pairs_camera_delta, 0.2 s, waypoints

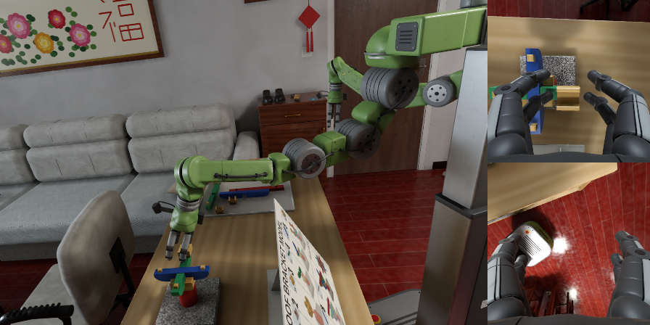R 446 -207 1473, 8 91 40, 34 -40 85, 126, tips 18 -74 147, 18 74 147, -18 74 147, -18 -74 147. L -184 246 854, -23 88 41, 4 -41 91, 52, tips 18 34 147, 18 -34 147, -18 -33 146, -18 33 146. Base. Camera 705, -12 -91 -40

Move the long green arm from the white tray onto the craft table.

R: position x=+0 y=+0 z=+0 | L: position x=-2 y=-12 z=-5 grip=+1 thumb thumb_x=+0 thumb_y=+0 thumb_z=+0 index index_x=+0 index_y=+0 index_z=+0 middle middle_x=+0 middle_y=-1 middle_z=+0 ring ring_x=+0 ring_y=+0 ring_z=+0 | base forward=+0 left=+0 turn_left=+0.0
